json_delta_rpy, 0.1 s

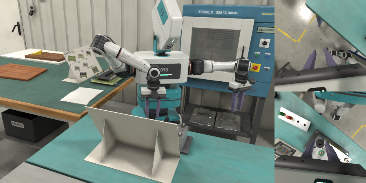R 317 -97 1011, 0 0 -100, 3 100 0, 46. L 309 399 1028, 0 0 -100, 28 -96 0, 36. Base. Camera 1473 -348 1622, -92 13 -37, 14 99 1

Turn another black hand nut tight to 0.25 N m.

{"right": {"position": {"x": 0.0, "y": 0.1, "z": 0.0}, "rotation": {"roll": -0.2, "pitch": 0.1, "yaw": 12.5}}}
